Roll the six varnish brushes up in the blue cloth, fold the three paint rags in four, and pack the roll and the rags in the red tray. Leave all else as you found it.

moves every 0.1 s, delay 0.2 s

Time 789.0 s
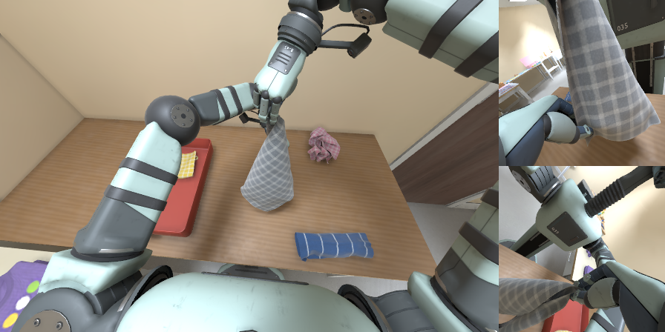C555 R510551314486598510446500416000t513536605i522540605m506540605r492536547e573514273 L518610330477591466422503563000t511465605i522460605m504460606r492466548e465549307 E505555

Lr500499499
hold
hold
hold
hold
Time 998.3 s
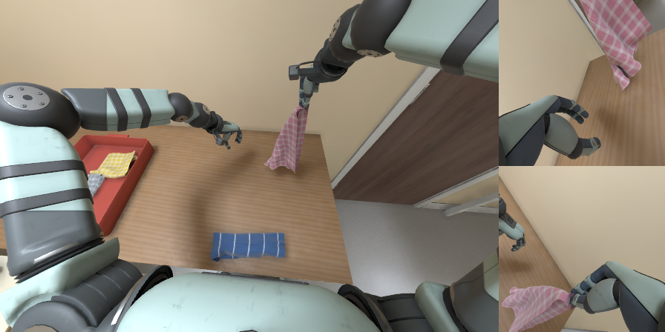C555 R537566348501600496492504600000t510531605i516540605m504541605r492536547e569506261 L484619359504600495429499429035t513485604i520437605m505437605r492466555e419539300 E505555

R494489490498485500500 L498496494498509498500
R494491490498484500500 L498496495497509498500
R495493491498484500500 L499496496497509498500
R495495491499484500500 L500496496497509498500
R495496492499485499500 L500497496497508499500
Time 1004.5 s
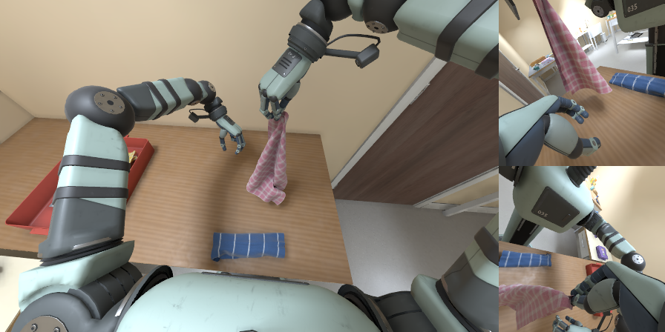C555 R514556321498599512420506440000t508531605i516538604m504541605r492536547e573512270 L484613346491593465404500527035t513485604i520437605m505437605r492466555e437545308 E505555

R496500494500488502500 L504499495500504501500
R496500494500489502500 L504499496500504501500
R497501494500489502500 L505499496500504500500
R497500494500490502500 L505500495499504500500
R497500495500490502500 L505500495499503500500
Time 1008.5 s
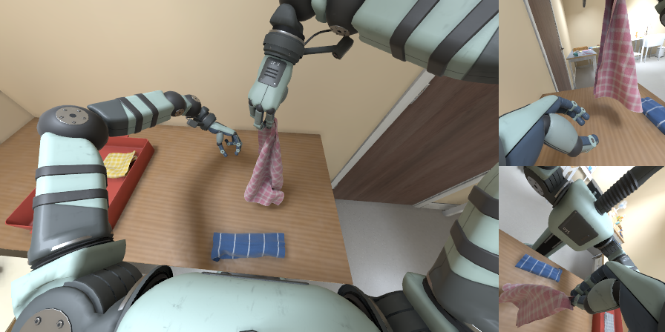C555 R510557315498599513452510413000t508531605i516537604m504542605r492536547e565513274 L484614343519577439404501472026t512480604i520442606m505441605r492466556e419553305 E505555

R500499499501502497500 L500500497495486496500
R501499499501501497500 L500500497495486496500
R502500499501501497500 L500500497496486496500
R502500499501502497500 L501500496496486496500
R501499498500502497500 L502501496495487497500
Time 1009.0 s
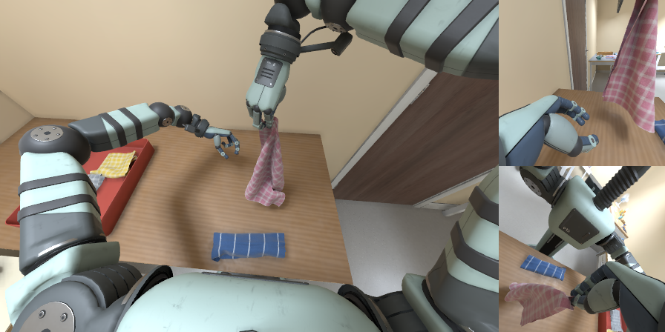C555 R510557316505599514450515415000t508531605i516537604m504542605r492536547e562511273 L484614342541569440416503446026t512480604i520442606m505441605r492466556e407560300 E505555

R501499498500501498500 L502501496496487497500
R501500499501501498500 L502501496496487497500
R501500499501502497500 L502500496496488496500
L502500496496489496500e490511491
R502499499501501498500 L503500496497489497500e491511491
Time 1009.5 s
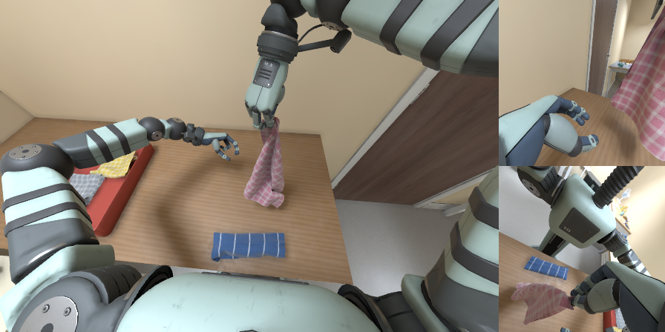C555 R510557316511598515448518417000t508531605i516537604m504542605r492536547e560510272 L485615341560561447432502426026t512480604i520442606m505441605r492466556e397566293 E505555

R502500500501501498500e494499498 L503501496497490498500
R501500499500501498500 L503500497497491498500
L502499497498495498500
L501500498
L501500499500500500500
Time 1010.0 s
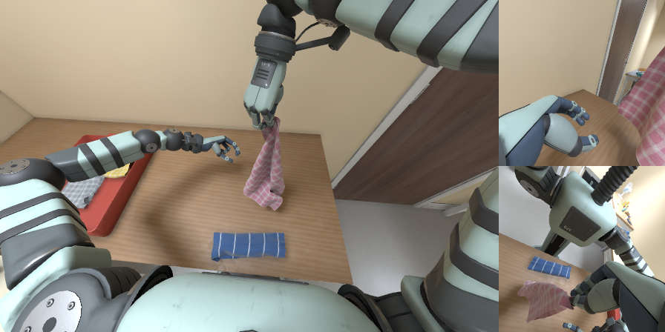C555 R510557316515598515447521418000t508531605i516537604m504542605r492536547e558509271 L487615340572554457448500414026t512480604i520442606m505441605r492466556e392570288 E505555

hold
hold
hold
hold
hold
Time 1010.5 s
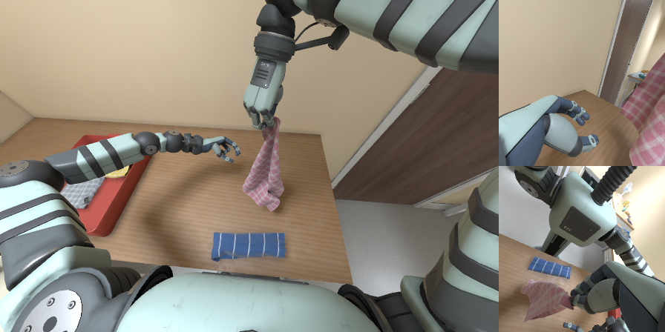C555 R510557316516598515447521418000t508531605i516537604m504542605r492536547e558509271 L487615340573553457450500414026t512480604i520442606m505441605r492466556e392570288 E505555

L502499499
hold
L502500499
hold
hold
hold
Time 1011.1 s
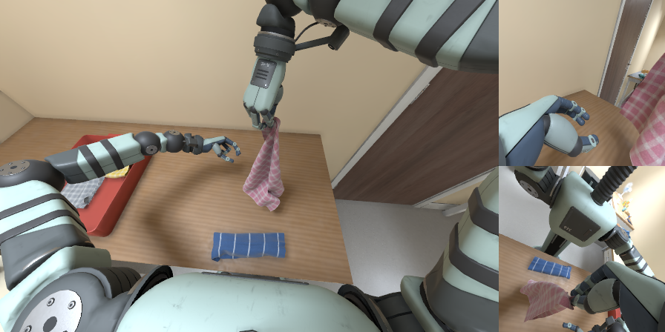C555 R510557316516598515447521418000t508531605i516537604m504542605r492536547e558509271 L487615340573553457450500414026t512480604i520442606m505441605r492466556e392570288 E505555

hold
hold
hold
hold
hold
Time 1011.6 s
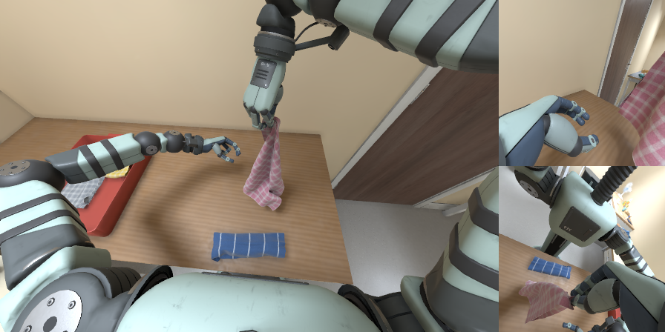C555 R510557316516598515447521418000t508531605i516537604m504542605r492536547e558509271 L487615340573553457450500414026t512480604i520442606m505441605r492466556e392570288 E505555

hold
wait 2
R502499499500500502500
R503499499500499505500
R503499498500498506500 L501499499
R503499498500498506500
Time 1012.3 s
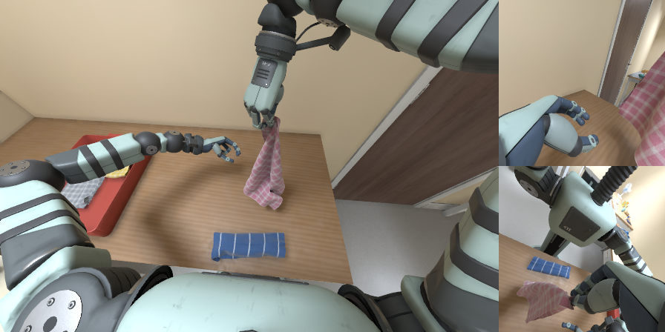C555 R511557316513598515446520418000t508531605i516537604m504542605r492536547e559509271 L487615340573553457450500414026t512480604i520442606m505441605r492466556e392570288 E505555

R503500498499498507500
R503500498499497508500
R503499499500497508500
R503499499500498508500
R503500498499498508500
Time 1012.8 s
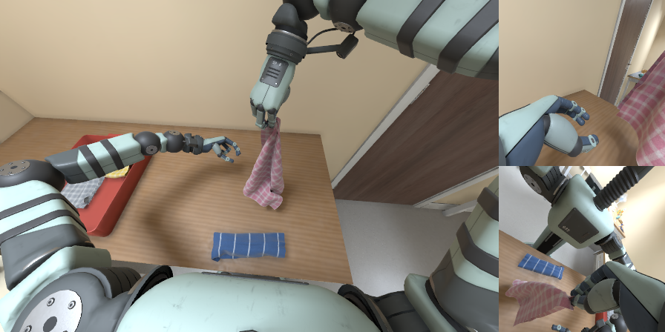C555 R511557316500599514448512415000t508531605i516537604m504542605r492536547e565511272 L487615340573553457450500414026t512480604i520442606m505441605r492466556e392570288 E505555

R504499498499497508500
R504499499499497508500
R503500499499498508500
R503500499500498507500
R503500498500498506500
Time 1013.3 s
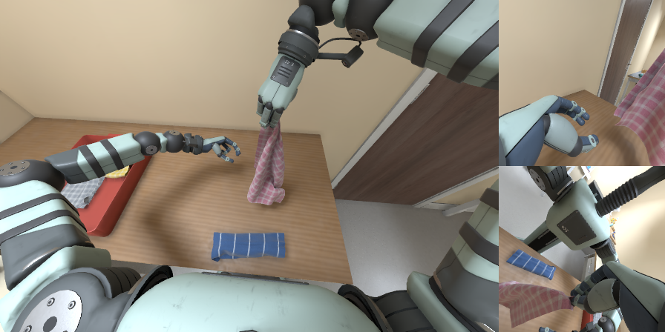C555 R512557316484598512451503413000t508531605i516537604m504542605r492536547e572514274 L487615340573553457450500414026t512480604i520442606m505441605r492466556e392570288 E505555

R502499498499498506500
R502499499499498506500
hold
hold
hold
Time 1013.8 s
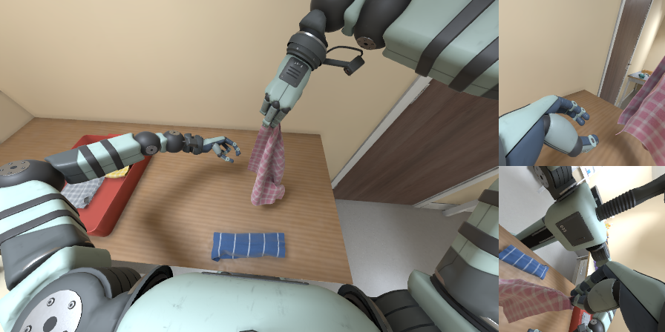C555 R512557316473596510454496411000t508531605i516537604m504542605r492536547e578518276 L487615340573553457450500414026t512480604i520442606m505441605r492466556e392570288 E505555

hold
hold
hold
hold
R501500498
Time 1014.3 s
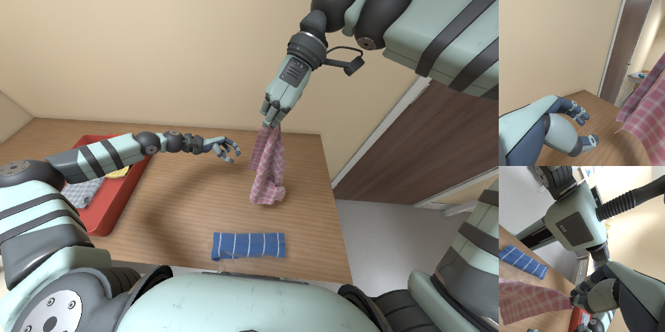C555 R512557316473596510454497411000t508531605i516537604m504542605r492536547e578518276 L487615340573553457450500414026t512480604i520442606m505441605r492466556e392570288 E505555

hold
hold
hold
hold
hold
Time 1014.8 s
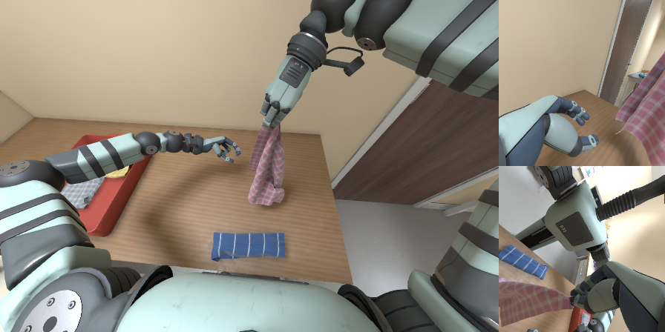C555 R512557316473596510454497411000t508531605i516537604m504542605r492536547e578518276 L487615340573553457450500414026t512480604i520442606m505441605r492466556e392570288 E505555

hold
hold
hold
hold
hold
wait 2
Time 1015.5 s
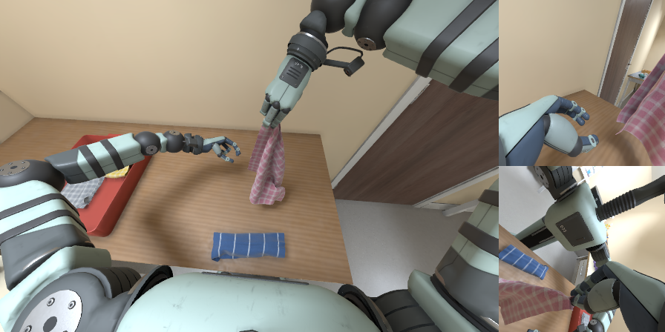C555 R512557316473596510454497411000t508531605i516537604m504542605r492536547e578518276 L487615340573553457450500414026t512480604i520442606m505441605r492466556e392570288 E505555

L501500495500497499500t500498500i500504500m500503500
L501502491499494498500i500502500m500501500
L502502489498493497500t501492499i500505499m500504499r500500499
L502502489498492496500t500498500i500502500m500503500r499500500
L503503489499491496500t500498500i500502500m500502500r499500500
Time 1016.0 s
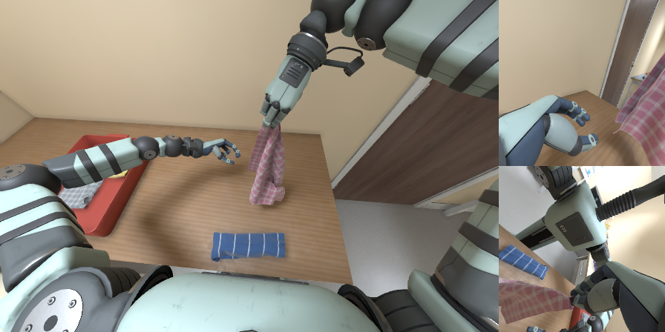C555 R512557316473596510454497411000t508531605i516537604m504542605r492536547e578518275 L487616338577551461455500411022t512478604i520444606m505443605r492466556e390571286 E505555

L504503489499491496500t501492498i500505499m500505499r500500498
L505503489498491495500t500501500i501500500m500501500r501500500
L506503490498491495500t500502501
L507503491499491496500i500497500r500500501
L508503491499493496500m500499500
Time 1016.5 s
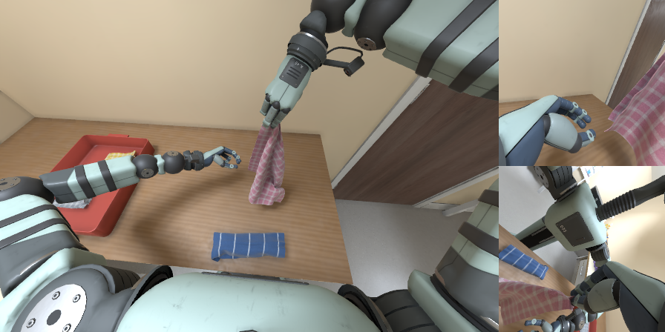C555 R512557316473596510454497411000t508531605i516537604m504542605r492536547e578518276 L489617333586543473470500405012t513473603i520448605m505447605r492466555e387575281 E505555

L508502492499494496500
L508501493500494497500
L508502494500495498500
L508502494499496498500
hold
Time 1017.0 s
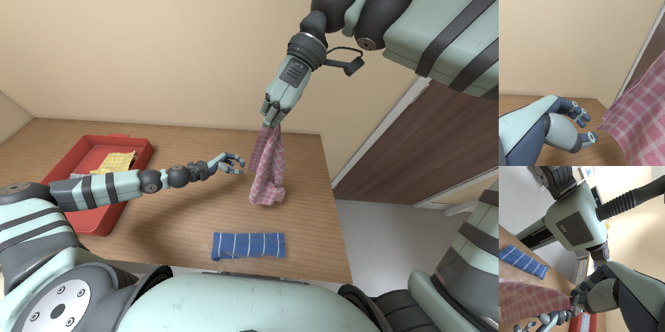C555 R512557316473596510454497411000t508531605i516537604m504542605r492536547e578518276 L493619329592536484483500401017t513476605i520446605m505446605r492466555e386579280 E505555

L502499498500499499500
hold
hold
L502500499
L504500499
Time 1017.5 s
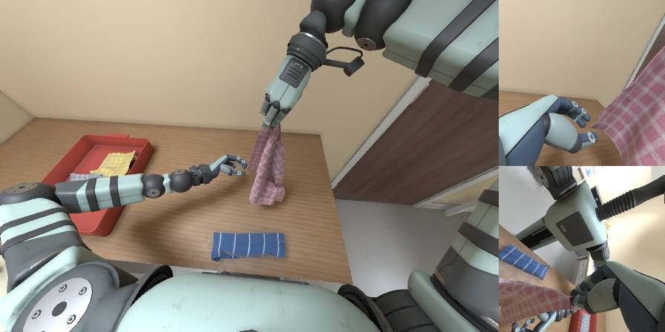C555 R512557316473596510454497411000t508531605i516537604m504542605r492536547e578518276 L495619328593534487486500401017t513476605i520446605m505446605r492466555e387580281 E505555

L506500498
L506501497
L506501497
L506500497
L506499497
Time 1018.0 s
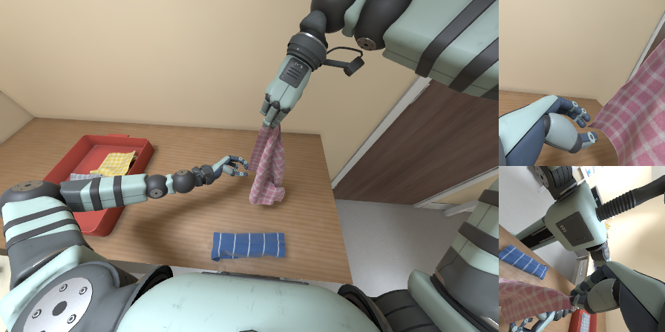C555 R512557316473596510454497411000t508531605i516537604m504542605r492536547e578518276 L497620328593534487486500401017t513476605i520446605m505446605r492466555e388581282 E505555

L506499496
L505500495
L505500495
L505499496
L505498497
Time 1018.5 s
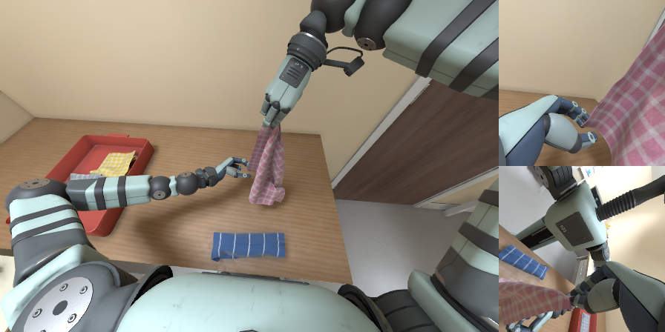C555 R512557316473596510454497411000t508531605i516537604m504542605r492536547e578518276 L500620326593534487486500401017t513476605i520446605m505446605r492466555e389582284 E505555

L504497497
L504497498
hold
hold
L500499499
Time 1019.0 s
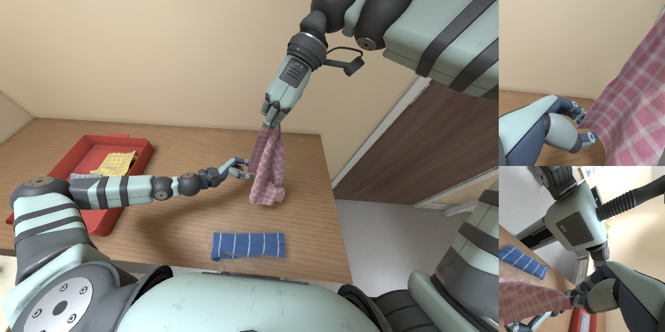C555 R512557316473596510454497411000t508531605i516537604m504542605r492536547e578518276 L502619325593534487486500401017t513476605i520446605m505446605r492466555e390582285 E505555

hold
Lt500497499m500501500
L501499500t500494500i500504501m500504501
L502498500m500504500
L502498500t500496500i500505500m500505500
Lt500495500i500506500m500506500
L501499500t500495500i500506500m500505500
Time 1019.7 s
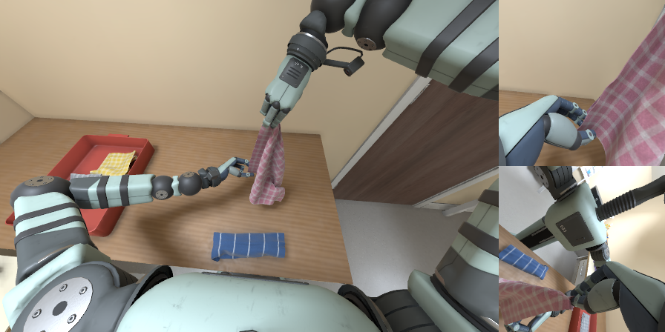C555 R512557316473596510454497411000t508531605i516537604m504542605r492536547e578518276 L502619326593534487486500401009t513471605i520449606m505450605r492466555e391582285 E505555

Li500506500m500506500
Lt500495500i500507499m500506500
Lt500495500i500507498m500506500
Lt500493499m500506499
Lt500491498i499504499m499505498
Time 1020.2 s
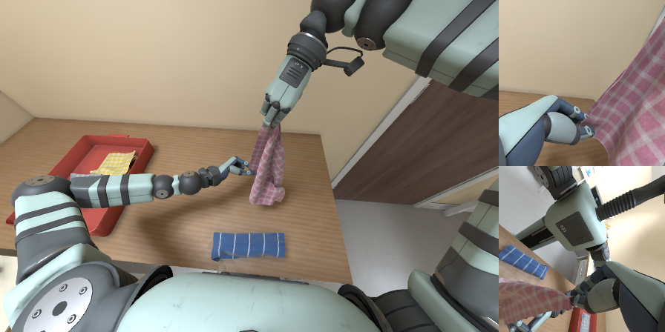C555 R512557316473596510454497411000t508531605i516537604m504542605r492536547e578518276 L502618326593534487486500401000t513467605i521457606m506457607r492466555e391581286 E505555

Lt501484494i497506497m499508495r500500498
Lt502477491i496510496m498512493
Lt502474489i496511495m498513492r500500497
hold
Lr500500498
Lr500500498
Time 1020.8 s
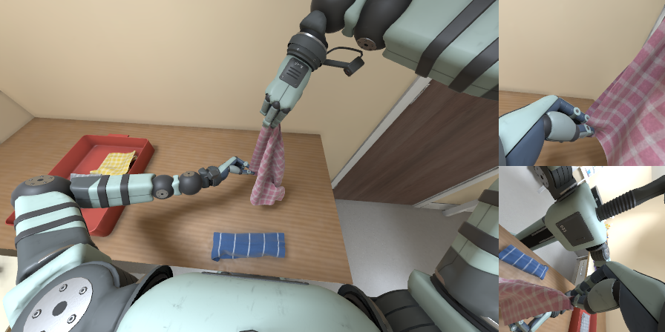C555 R512557316473596510454497411000t508531605i516537604m504542605r492536547e578518276 L502618326593534487486500401000t513465605i522460605m505459606r492466553e391581286 E505555

Lr500500498
Lr500500498
Lr500500498
Lr500499498
Lr500499498
hold
Lr500499499
hold
R501499499501501500500 L500499500501500501500
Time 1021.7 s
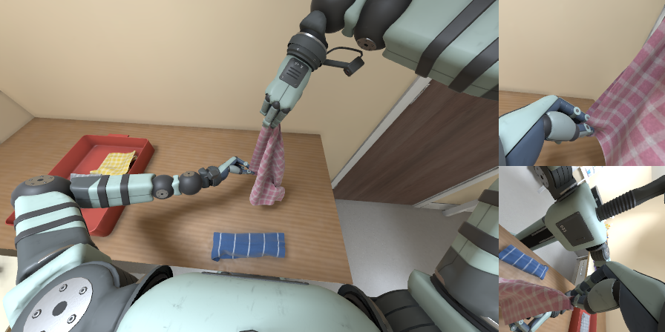C555 R512557316473596510454497411000t508531605i516537604m504542605r492536547e578518276 L502618326593534487486500401000t514464605i523460605m505460606r492465547e391581286 E505555

R503498501500505501500 L498495504501502504500
R505497503499509501500 L495492507502503508500
R506497504499511501500 L495490509502503510500e499486501
R506498504500512501500 L495489510502504510500m499510494
R506498504500513501500 L494488511502504510500
R507498505499513501500 L494488512503504511500
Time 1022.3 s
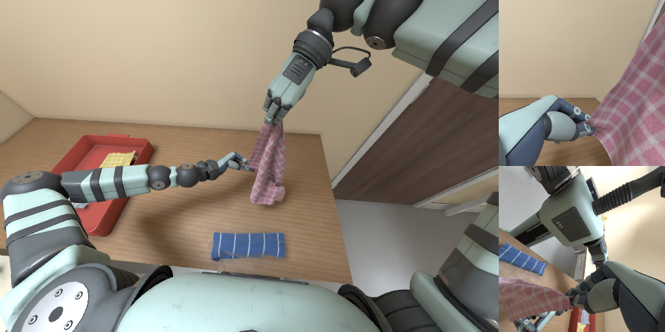C555 R514556318473595513444495417000t508531605i516537604m504542605r492536547e580518274 L500616329589544485483501401000t514464605i523460605m505460605r492464547e390577286 E505555

R508499506499514501500 L495487513503504512500
R508499507499515502500 L495487515503504512500
R508499507499515502500 L496486515503505512500
R509499507499515501500 L496486516503505513500
R510500508499515501500 L496485517504505513500
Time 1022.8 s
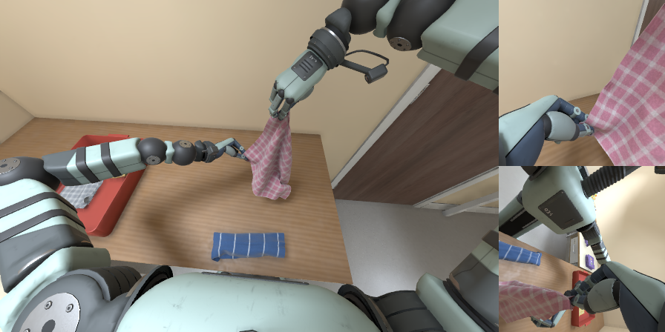C555 R517556322475595518425493435000t508531605i516538604m504542605r492536547e585517269 L497610337576562481475501403000t514464605i523459605m505461605r492464547e392567288 E505555

R510501509500515502500 L496485519505504513500
R511502509500516503500 L496485520505504514500
R512503509500516503500 L496484521505505514500
R513505511500516503500 L497484522505505514500
R512505511500516503500 L498484523506504513500
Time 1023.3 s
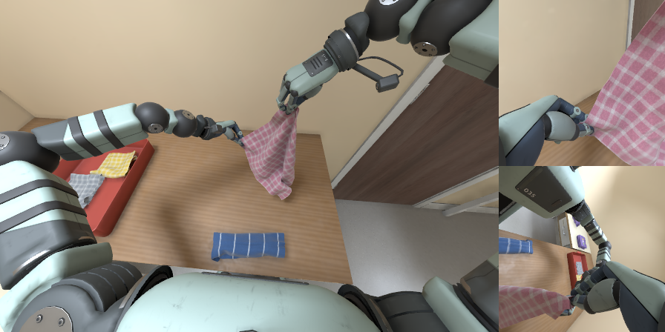C555 R522557327478595523409489460000t509531605i516538604m504542605r492536547e590516264 L493603347557580480466501406000t514464605i523459605m505461605r492464547e400555294 E505555

R512506511500516503500 L499485522506504513500
R512507511500516503500e510505496 L500485521506505514500
R512508511501516503500 L502485520506504514500
R512508511501516503500 L504486518507503514500
R512509511501516503500 L504487517508503514500
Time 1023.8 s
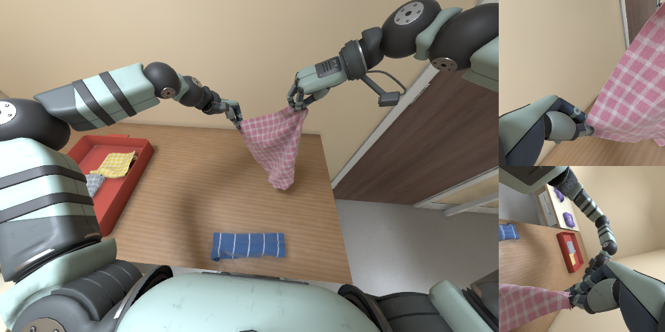C555 R529560334481594529402483489000t509531605i516539604m504542605r492536547e595517260 L491596360532593485457501410000t514463605i523459605m505461605r492464547e413543299 E505555

R511511510502516503500 L503486517508503514500e532488506
R510512510502516502500 L503487516507503514500
R510513510502515502500 L504488514507503513500
R510513510502515503500 L503489513507502512500
R509513510502514503500 L503489512507502512500
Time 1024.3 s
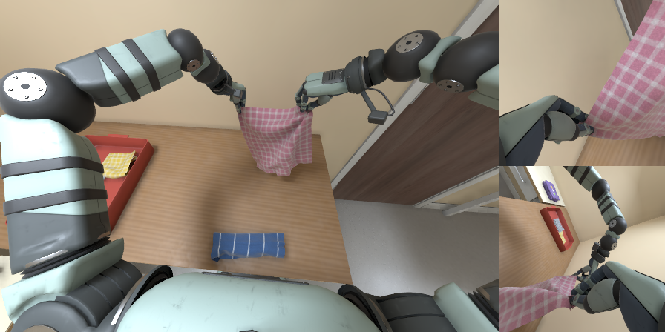C555 R536566341486592537404478519000t509531605i516539604m504542605r492536547e598519257 L492589371506600497451500413000t514463605i523459605m505461605r492464547e430534301 E505555

R508513509501512502500 L503489511507502512500
R506512508501511501500 L503490510507502512500
R505511508501509500500 L504491508507502511500
R505511507501508500500 L504491507507502510500
R505511507501508500500 L504492506507502509500
